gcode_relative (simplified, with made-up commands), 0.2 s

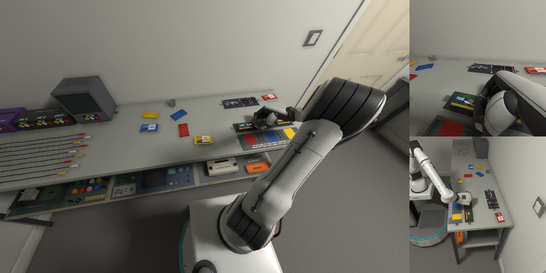R 536 -246 24, -1 61 -79, 100 1 -1, 0, tips 24 58 154, 27 75 156, 9 64 89, -15 61 79, -31 60 72. Base. Camera 16 142 636, 62 -10 -78, -16 -99 0

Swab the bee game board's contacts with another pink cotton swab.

G91 G1 X0.2 Y-0.8 Z0.1
M100 (thumb) 0.0 -1.0 1.0
M100 (index) -0.5 1.0 0.5
